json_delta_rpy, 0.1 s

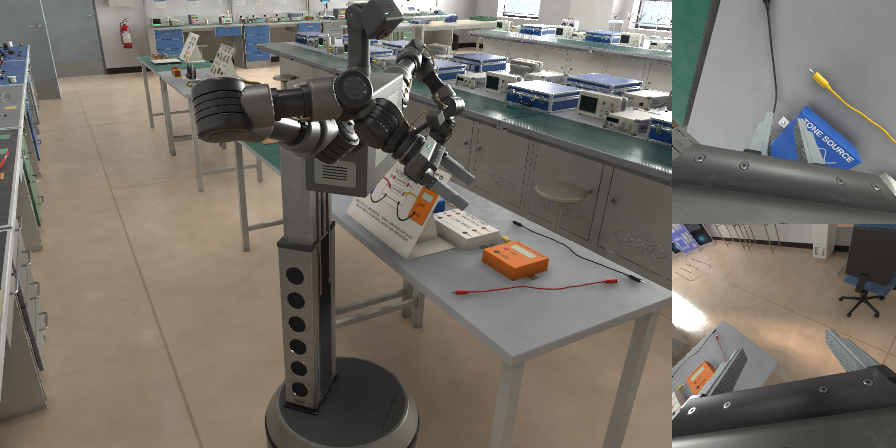R 413 -449 458, 82 8 -57, 5 -100 -6, 110. L 126 609 117, -31 9 -95, 89 -33 -32, 30. Base. Camera 526 -1457 838, -32 85 -42, 94 35 -1

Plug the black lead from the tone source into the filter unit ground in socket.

{"left": {"position": {"x": -4.9, "y": 17.4, "z": 1.7}, "rotation": {"roll": 5.7, "pitch": -2.1, "yaw": 1.0}}}
